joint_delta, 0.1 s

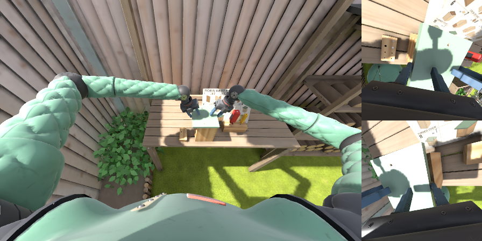R joints 48 57 -64 112 79 -70 47, 682 -237 1006, 2 38 -92, 2 -92 -38, 48. L joints 78 28 -102 105 78 -53 -100, 683 -98 1005, 1 -41 -91, 2 -91 41, 49. Torso joints 890. Base. Head 0 52. Camera 143 -4 1642, 61 0 -79, 0 -100 0

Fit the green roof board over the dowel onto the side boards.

R496498504502512509494497 L496500506503498513502496 B500500500
